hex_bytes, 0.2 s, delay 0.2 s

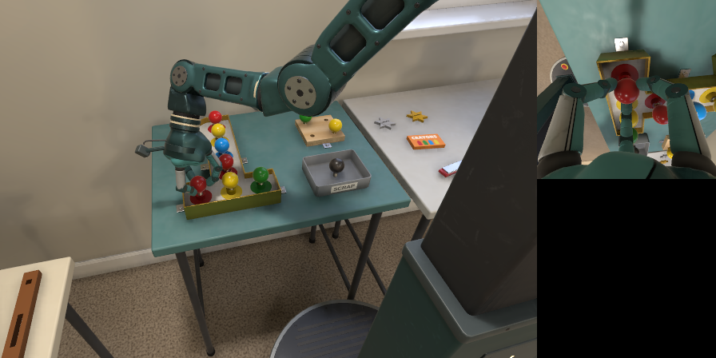R -169 559 586, 4 100 9, 34 -9 93, 33, tips 0 -24 152, 21 12 151, -22 12 152. Base. Camera 637, 0 68 73, 100 1 0

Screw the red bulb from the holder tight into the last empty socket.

8048078037F5783D29E0B800800800800800800800800800800800800
